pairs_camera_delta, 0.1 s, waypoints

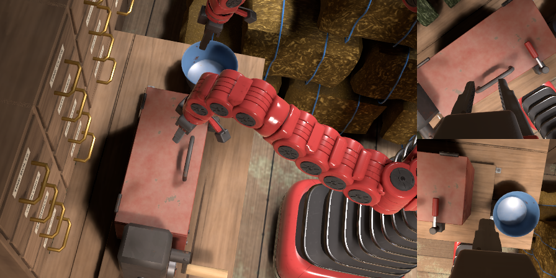R -13 -250 1586, -26 42 87, 15 -88 46, 0. L -62 -16 1459, -26 33 91, 61 -67 42, 34. Camera 1666, 9 -43 -90

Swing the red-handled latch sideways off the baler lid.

R: position x=-11 y=+60 z=+0 rotation rx=-0.6 ry=-1.5 rz=-0.5 | L: position x=-15 y=+12 z=+18 rotation rx=+1.5 ry=-0.8 rz=+9.3
